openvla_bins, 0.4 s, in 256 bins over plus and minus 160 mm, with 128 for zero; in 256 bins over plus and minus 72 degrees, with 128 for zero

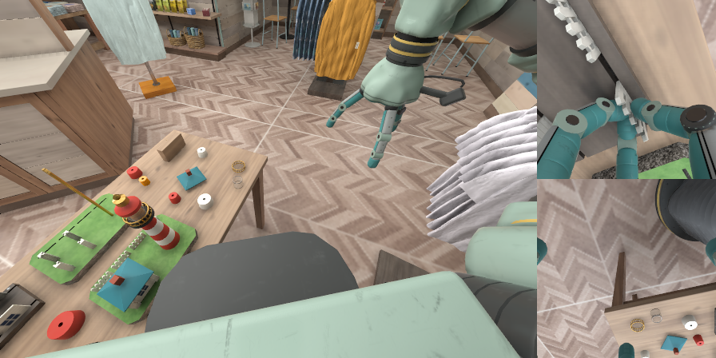R 217 -98 402, 0 62 79, -92 31 -24, 142, tips 0 -82 147, 71 41 147, -71 41 147. L -722 319 458, 1 62 79, -93 -29 23, 0, tips 0 12 144, 5 -2 145, -5 -2 145. Base. Camera 1338, 0 -62 -79

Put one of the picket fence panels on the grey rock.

128 128 128 128 128 128 255 128 128 128 128 128 128 128 128 128 127 112 126 128 134 135 28 128 128 128 128 128 128 128 128 128 128 128 128
